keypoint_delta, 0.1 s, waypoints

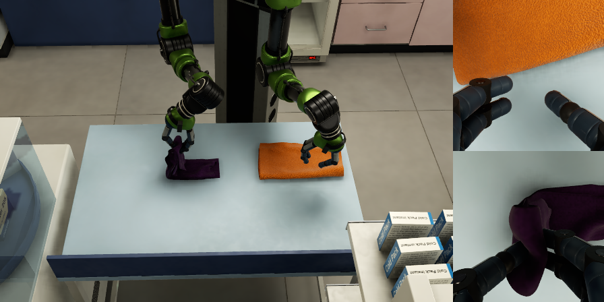R -154 1199 1053, -14 98 -10, 99 15 2, 3, tips 0 -7 144, 12 13 146, -12 13 147. L 278 1193 990, -22 97 13, 90 25 -36, 30, tips 0 24 146, 12 -23 147, -12 -23 147. Base. Camera 1433, 0 76 65, 100 0 0

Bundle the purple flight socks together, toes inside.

R552521487481496508471498513t500525485i500479490m500477489 L501500500503502498495500501t500500500i500500500m500500500 B500500500
